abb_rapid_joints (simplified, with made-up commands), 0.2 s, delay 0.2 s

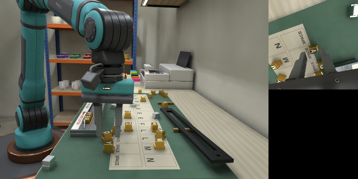R joints 38 15 95 0 69 -137, 638 -448 66, 0 0 -100, -99 -17 0, 32. Camera 777 -855 263, -19 96 -22, 98 20 3
MoveAbsJ [37.8,15.0,95.5,0.0,69.2,-137.3], v10, fine, tool0;
g_MoveTo 32.1;

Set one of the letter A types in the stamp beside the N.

MoveAbsJ [37.8,15.9,97.6,0.0,66.3,-136.8], v80, fine, tool0;
